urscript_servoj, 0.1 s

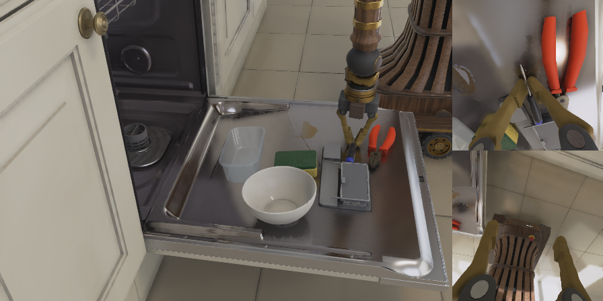R joints 107 7 63 93 106 66 -102, 430 10 327, 0 0 -100, 0 -100 0, 100. L joints 86 46 5 91 16 5 22, 266 465 19, 0 0 -100, -99 11 0, 2. Torso joints 20. Camera 337 1472 687, 20 -79 -58, -98 -20 -5
servoj([1.8681, 0.1275, 1.1052, 1.6235, 1.8546, 1.1441, -1.7742]) # right
rq_move(0) # right
servoj([1.5015, 0.7970, 0.0869, 1.5943, 0.2761, 0.0838, 0.3852]) # left
rq_move(251) # left
set_torso([0.020])

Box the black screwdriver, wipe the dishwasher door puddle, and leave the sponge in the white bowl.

servoj([1.6406, 0.8308, 0.0228, 1.6658, 0.2805, 0.0806, 0.3857]) # left
rq_move(255) # left
